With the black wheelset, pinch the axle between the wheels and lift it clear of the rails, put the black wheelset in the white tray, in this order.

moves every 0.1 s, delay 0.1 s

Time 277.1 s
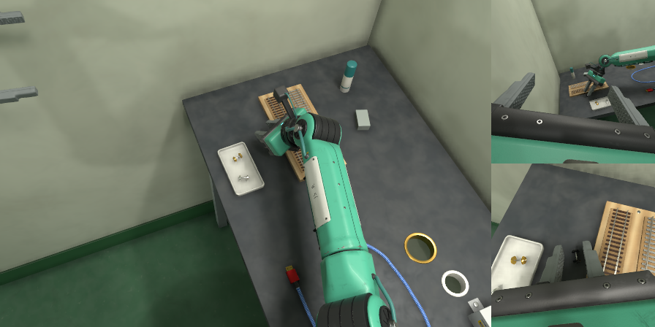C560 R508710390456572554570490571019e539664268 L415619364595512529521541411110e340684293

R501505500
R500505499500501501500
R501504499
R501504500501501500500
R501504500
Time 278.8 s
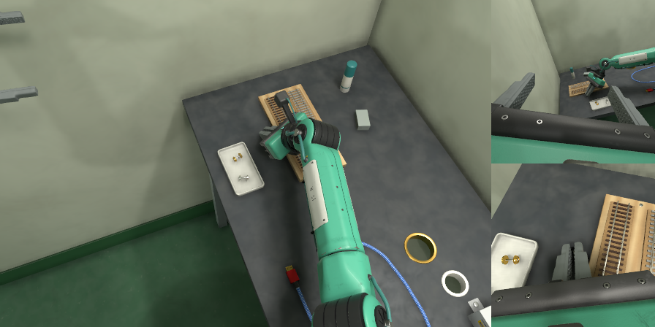C560 R509715391456571555571490570006e537665268 L415619364595512529521541411110e340684293

R500500499500500500497
hold
hold
hold
hold
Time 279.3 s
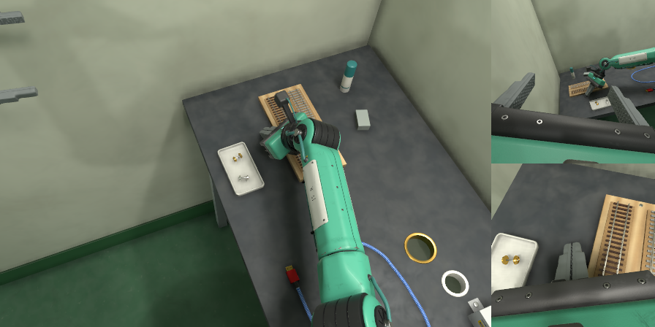C560 R509714391456571555571490570001e537665268 L415619364595512529521541411110e340684293

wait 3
R500499499
R500495499
R500488498
R499480497
R497474494
R494469491
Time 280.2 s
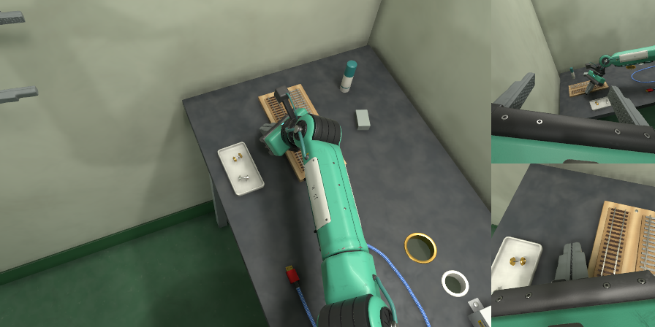C560 R508709390456571555571490570001e539664267 L416619365595512529521541411110e340684293

R492473487
R491481485
R492489488
R496495494
hold
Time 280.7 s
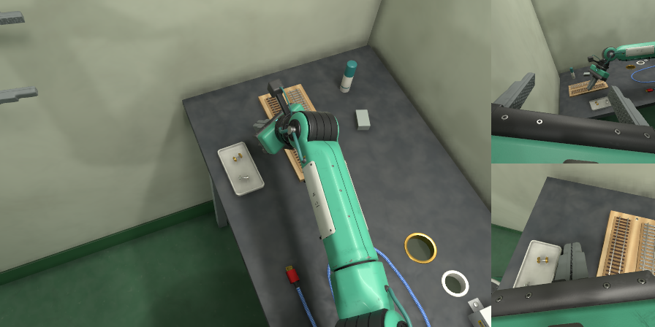C560 R504698384457572555571490570001e544664262 L416619364595512529521541411110e340684293

hold
hold
R496495490499502501500
R490493480499504502500
R486499471498507503500
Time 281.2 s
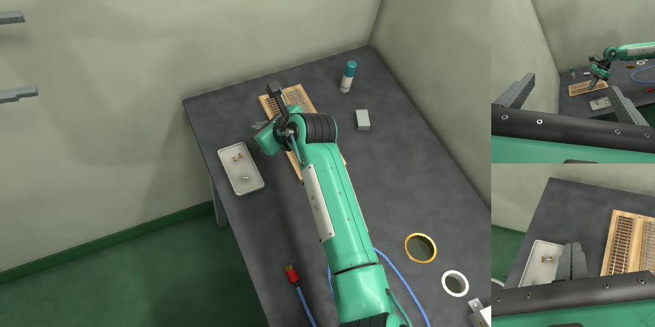C560 R503697382457572555573491568001e545664261 L416619365595512529521541411110e340684293

R485507468497509504500e496517473
R487517473497509504500
R491523481497507503500
R494522489498504502500
R497517494
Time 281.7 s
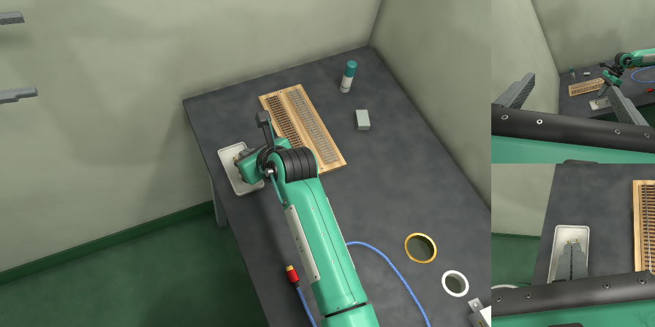C560 R496706368461572557582500557001e542673247 L416619364595512529521541411110e340684293

R499508497
R500502498
hold
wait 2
R499505501500501500500
R498510503
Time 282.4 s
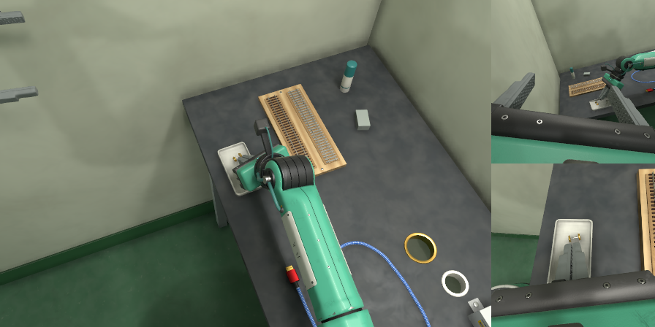C560 R496708368461572557582500557001e542674246 L416619364595512529521541411110e340684293

R498510502
R499507500
R499505499
R500502499
hold
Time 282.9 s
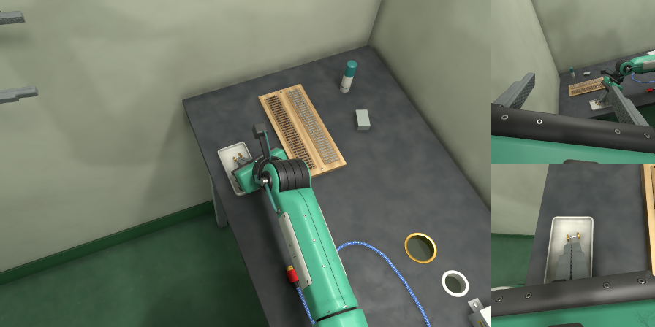C560 R495713369461572558583500556001e540675247 L416619365595512529521541411110e340684293

hold
hold
hold
R501500499
R501501499
hold
hold
R500499499
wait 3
R500499499500500500509
hold
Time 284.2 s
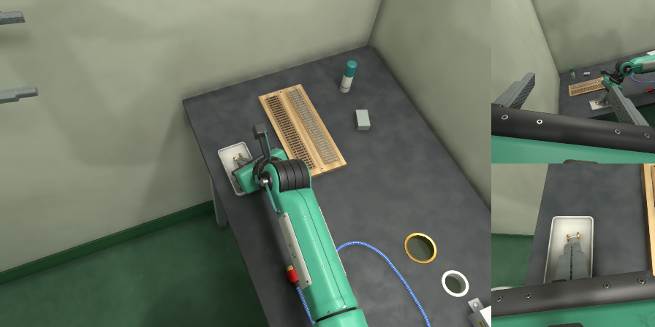C560 R495713369461572558583500556004e540675247 L416619364595512529521541411110e340684293

hold
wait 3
R500498499
R501495499
R502490498
R502484496
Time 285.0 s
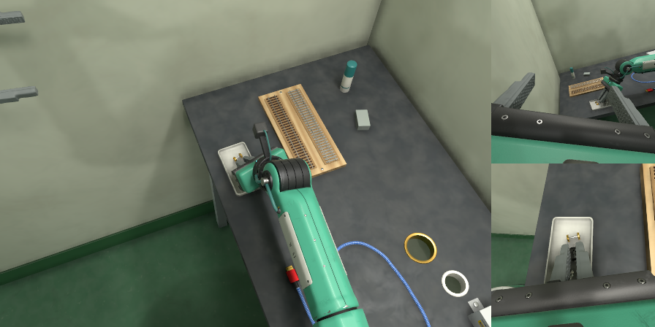C560 R495712369461572557583500556010e540675247 L416619365595512529521541411110e340684293

R502483495
R502490497
hold
hold
hold
R502487496497502499540
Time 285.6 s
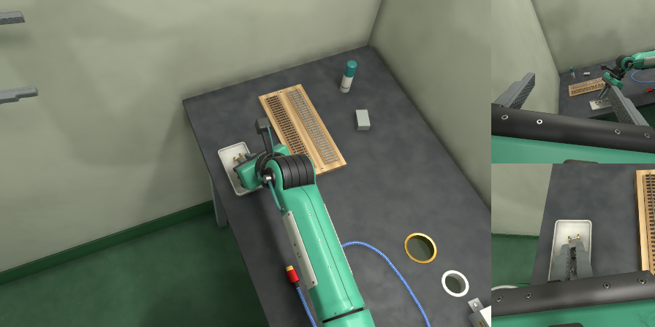C560 R496707368461572557583500556010e542673246 L416619365595512529521541411110e340684293

R504475492494505497540
R506469488492508495540
R507468483489509494540
R508471481489509494540
R508475480490508495533
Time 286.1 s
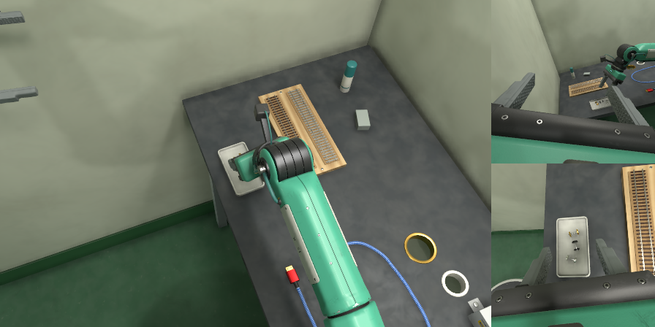C560 R499694362474582550589501546088e546669249 L416619364595512529521541411110e340684293

R507481481492506496500
R507485484495504497500
R503493490
R501497496
R500500499499500500500
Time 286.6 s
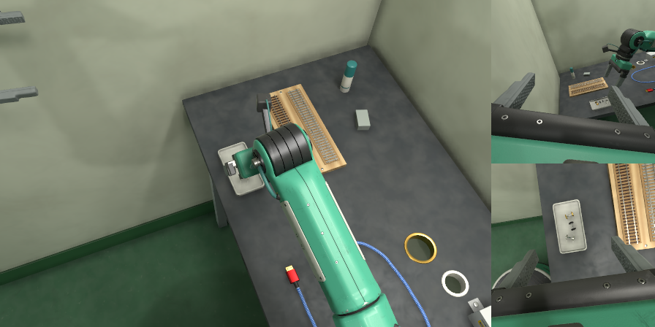C560 R502687355482588544592500538110e549667250 L416619364595512529521541411110e340684293

hold
R500499499
hold
hold
hold
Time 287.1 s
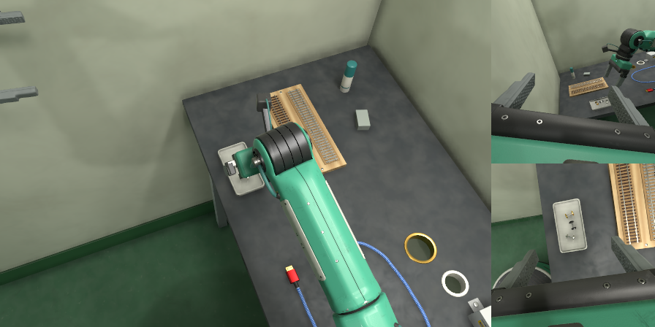C560 R502687355482588543592500538110e549667250 L416619365595512529521541411110e340684293

hold
hold
hold
hold
hold
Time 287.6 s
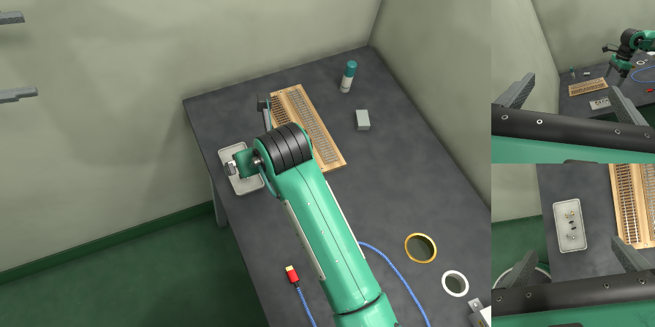C560 R502687355482588543592500538110e549667250 L416619364595512529521541411110e340684293

done
